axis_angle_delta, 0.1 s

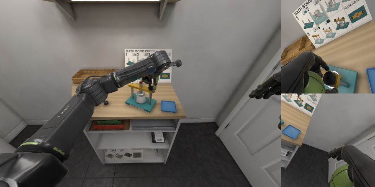R 390 -233 303, 0 0 -100, 100 0 0, 96, tips 15 -12 123, 21 106 124, 4 106 125, -13 107 122, -28 104 102. L 614 119 156, 0 0 -100, -82 -57 -1, 31, tips 15 -15 125, 15 -77 126, 7 -43 74, -10 -40 66, -21 -39 59. Camera 106 25 494, 76 24 -60, 30 -95 0

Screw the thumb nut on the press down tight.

right position: 0.0 0.0 0.0
left position: 0.1 0.1 0.0; gripper: 1.6; thumb: 0.0 -1.0 0.0; index: 0.0 1.2 0.0; middle: 0.0 -0.1 0.0; ring: 0.0 0.0 0.0; little: 0.0 0.0 0.0
